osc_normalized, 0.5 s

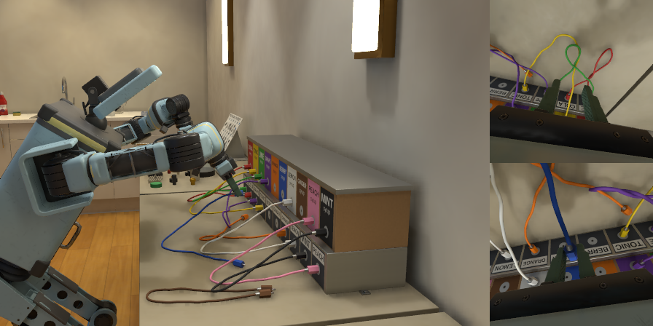R 593 -35 154, 50 2 -87, -5 100 0, 19. L 479 301 229, 26 0 -97, -2 100 -1, 38. Base. Camera 302 -1615 557, 19 96 -19, 98 -20 -1

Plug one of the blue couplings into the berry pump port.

[0.349, 0.353, -0.443, -0.002, -0.008, -0.033, 1.00, 0.000, 0.000, 0.000, 0.000, 0.000, 0.000, 0.30, 0.000, 0.000, 0.000]
